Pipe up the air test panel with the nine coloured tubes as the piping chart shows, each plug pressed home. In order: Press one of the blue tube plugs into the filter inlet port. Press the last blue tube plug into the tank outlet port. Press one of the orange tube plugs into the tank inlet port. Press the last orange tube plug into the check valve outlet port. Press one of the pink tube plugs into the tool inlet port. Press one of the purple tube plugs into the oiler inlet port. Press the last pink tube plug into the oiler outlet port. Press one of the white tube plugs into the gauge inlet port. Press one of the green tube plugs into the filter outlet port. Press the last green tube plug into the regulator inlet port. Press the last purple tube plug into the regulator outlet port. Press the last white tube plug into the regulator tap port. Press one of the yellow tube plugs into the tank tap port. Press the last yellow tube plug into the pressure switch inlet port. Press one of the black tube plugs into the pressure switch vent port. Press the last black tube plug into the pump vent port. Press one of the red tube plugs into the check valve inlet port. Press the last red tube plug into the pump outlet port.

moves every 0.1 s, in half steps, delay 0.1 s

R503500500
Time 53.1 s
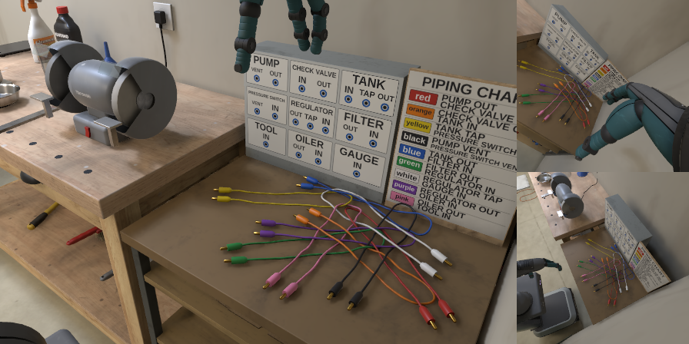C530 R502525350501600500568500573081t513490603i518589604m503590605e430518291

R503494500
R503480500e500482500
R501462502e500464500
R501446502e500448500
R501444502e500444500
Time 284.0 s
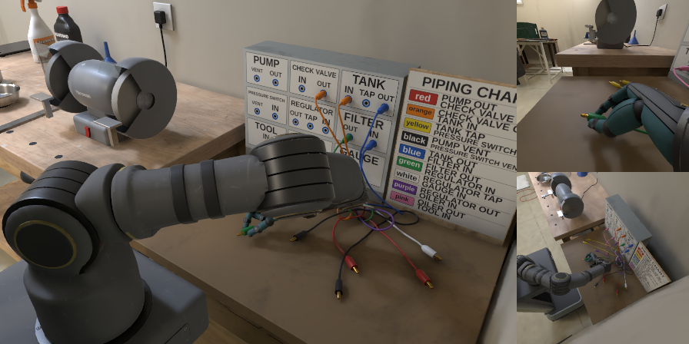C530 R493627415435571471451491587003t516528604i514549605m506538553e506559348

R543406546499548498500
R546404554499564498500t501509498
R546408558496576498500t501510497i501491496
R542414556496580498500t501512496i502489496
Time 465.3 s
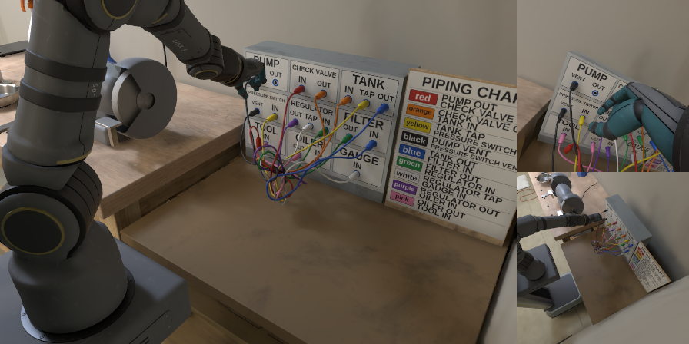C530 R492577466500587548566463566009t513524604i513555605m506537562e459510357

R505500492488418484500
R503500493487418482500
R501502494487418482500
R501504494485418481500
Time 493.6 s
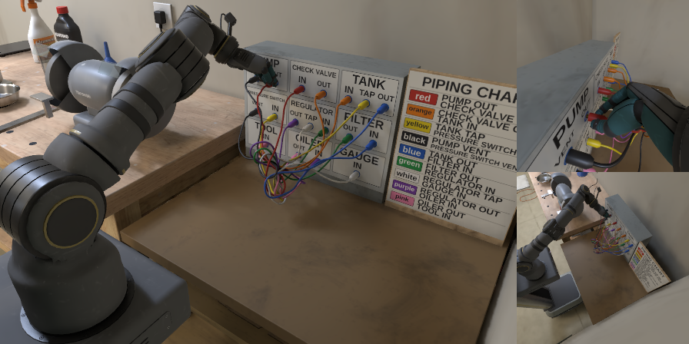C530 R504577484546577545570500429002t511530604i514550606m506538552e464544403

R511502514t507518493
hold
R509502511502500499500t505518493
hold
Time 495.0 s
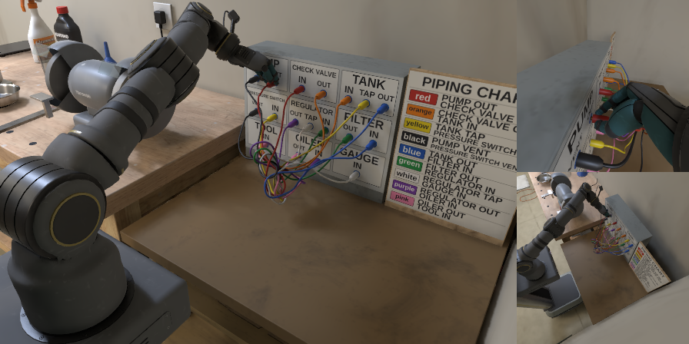C530 R505576485547577543567500426000t507532603i514550606m506538552e461547406

R509510506t510517494
R507510507
R504508510
R504504510
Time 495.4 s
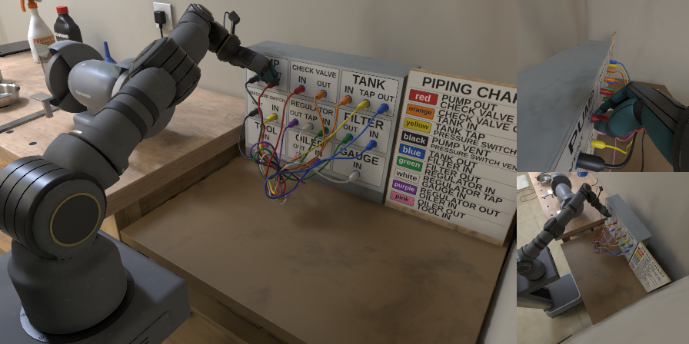C530 R505577486547577543567500426000t508531603i515550606m506538552e461547406

hold
R506502506
hold
Rt510518493
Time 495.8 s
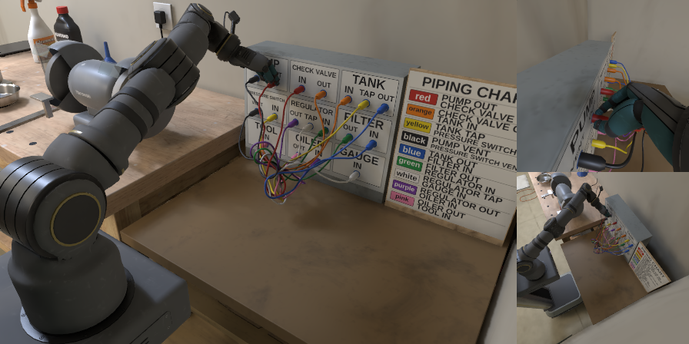C530 R505577486547577543567500426000t508531603i515550606m506538552e461548406

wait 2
R506504506t506509497i501488496
Rt499500500i500499500
Rt500499500i500501500
Rt500498500i500501500
Rt501498500i500501499
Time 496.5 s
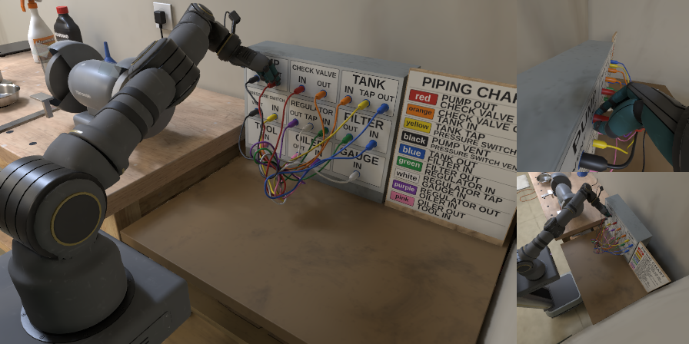C530 R505577486547577543568500426004t507529603i514552607m506538552e461548406

Rt501497500i500502499
Rt502491501i499508499m500499504
Rt503491501i499510499m500498506
Rt504492501m500499507
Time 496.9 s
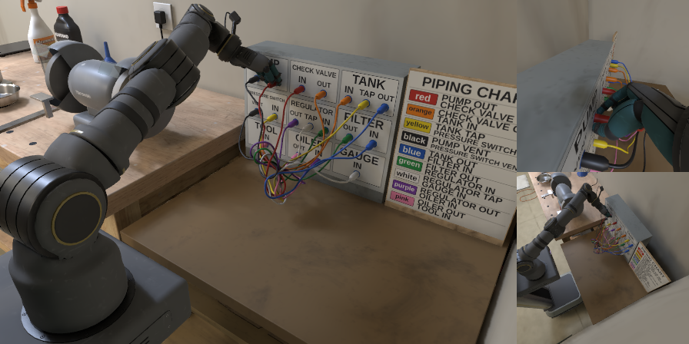C530 R506577487547577543568500426011t508525603i514558606m506537555e461548406

Rt506493501i499502500m499500506
Rt507493501
Rt508493501i499498500m500500503
R500496500t509492502i500498500
R498488497t510492502m500500501
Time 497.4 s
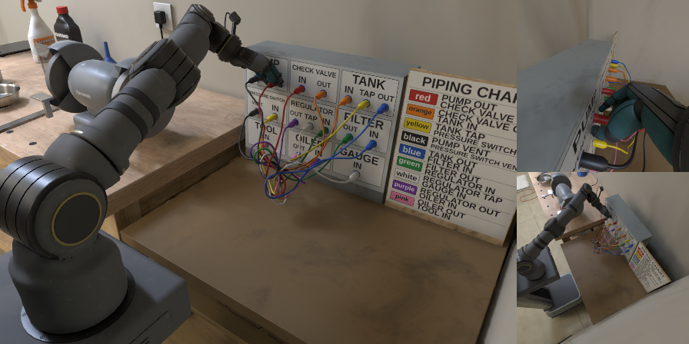C530 R505577486547577543568500427015t508522603i513561605m505537562e461548406

R489474490500500500500t510492502
R481460481t510494501
R474448469500496500500t509496500
R464446454500490500500t504499500e533438444
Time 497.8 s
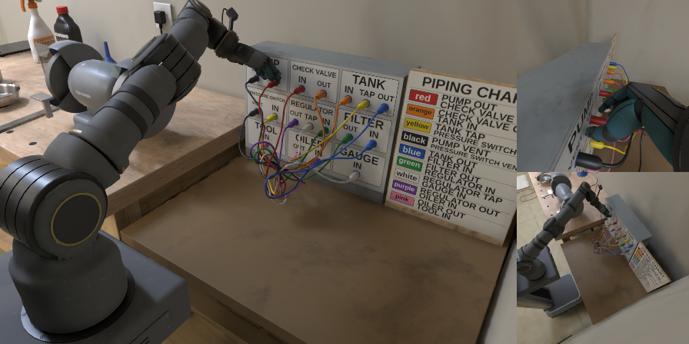C530 R503573485547577543568500427021t517515605i513560605m505536562e462543403

R458452441500484500500t496504500
R454462435500478500500t494505500
R458474441498478501500
R467482452498482501500t497502499
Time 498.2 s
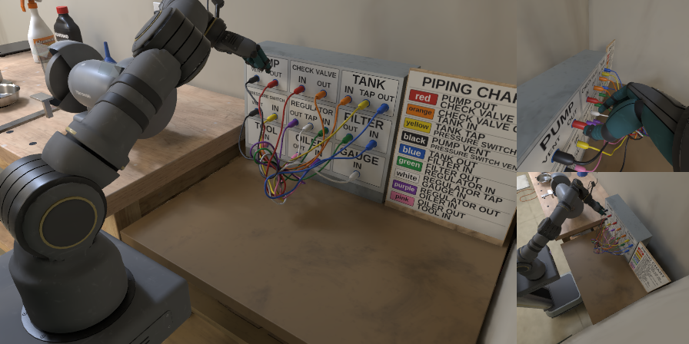C530 R496565476543576548575500434018t515517605i513560605m505536562e469531390

R480490468499488503500
hold
hold
hold
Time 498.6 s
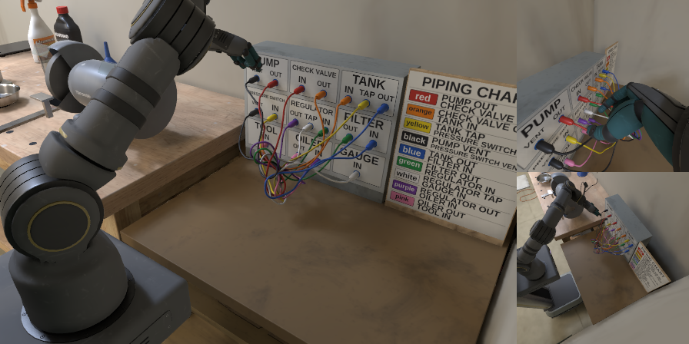C530 R492564470539577551579500439017t513519604i513560605m505536562e470527384

R500500500
hold
R503498493500496500500
R505496485502490499500
R510492463503476498500
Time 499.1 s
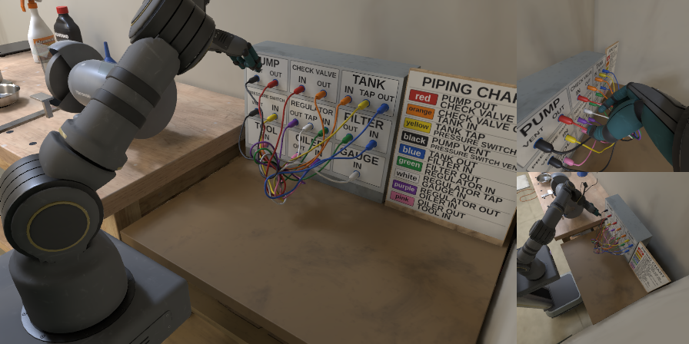C530 R492563470538577552581500441017t513519604i513560605m505536562e470526383

R517488437507462496500e523458383
R522486415508452495500e525456345
R523486402510446496500e524474324
R520486409508452497500
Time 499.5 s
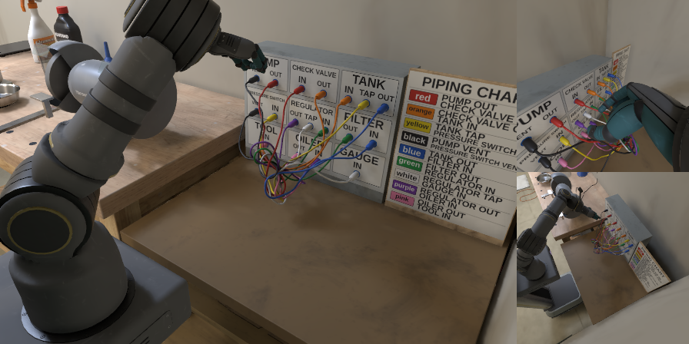C530 R495561458525573563593500463017t513519604i513560605m505536562e474520360

R517488425506464498500
R512490452504478500500
R507494477
hold
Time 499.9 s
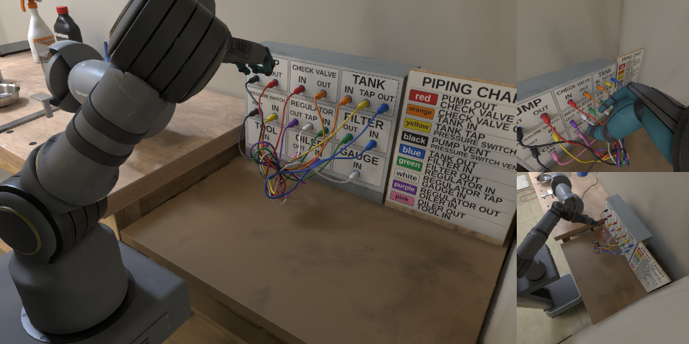C530 R497560448514571569598500479017t513519604i513560605m505536562e477522343

R502500499500500500500
hold
hold
hold
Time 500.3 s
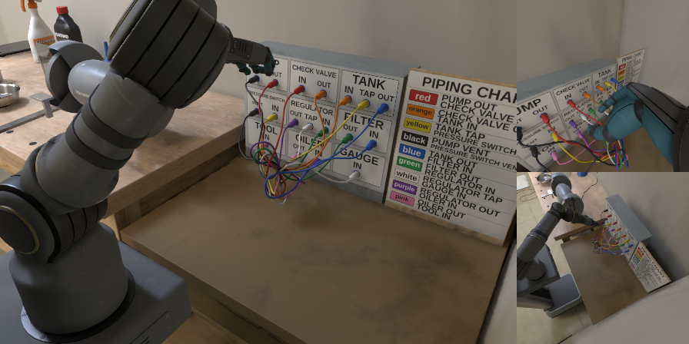C530 R497560448514571569598500480017t513519604i513560605m505536562e477522342

hold
hold
hold
hold
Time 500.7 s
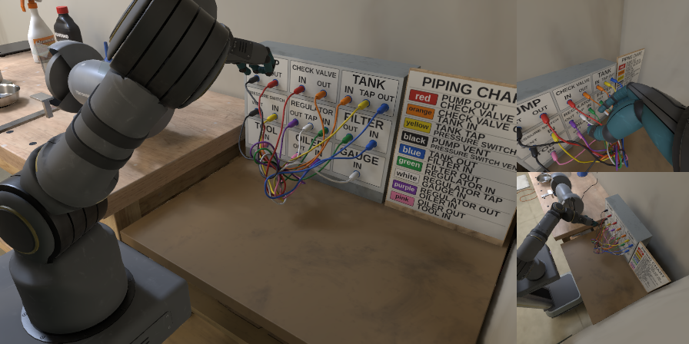C530 R497560448514571569598500479017t513519604i513560605m505536562e477522342

done
